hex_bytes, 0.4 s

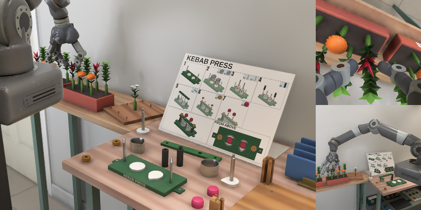R -360 406 1614, 9 96 25, -94 0 35, 32, tips 0 -29 175, 30 100 174, 0 26 178, -30 99 175. Camera 583, 0 34 94, 100 -1 0

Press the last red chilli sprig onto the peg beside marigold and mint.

7F48027C7800800800E398008008008007E180F8008008008007D880C
